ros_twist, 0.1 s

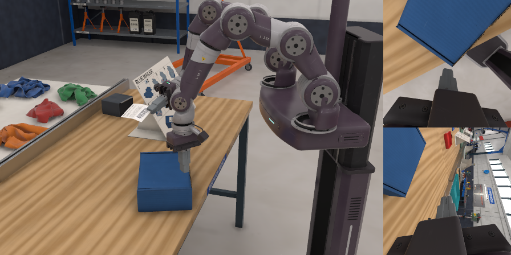R 532 -149 245, 66 69 -30, 13 28 95, 0. L 440 133 158, -1 4 -100, -90 -43 0, 0. Base. Camera 536 1307 821, -9 -91 -41, -99 10 -1

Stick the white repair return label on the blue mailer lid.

right_twist: {linear: {x: -0.101, y: 0.180, z: -0.127}, angular: {x: -0.08, y: 0.04, z: 0.74}}
right_gripper: {position: 0.000}
left_twist: {linear: {x: 0.025, y: -0.069, z: -0.012}, angular: {x: 0.02, y: 0.04, z: -0.49}}
left_gripper: {position: 0.001}
cmd_vel: {linear: {x: 0.000, y: 0.000}, angular: {z: 0.00}}
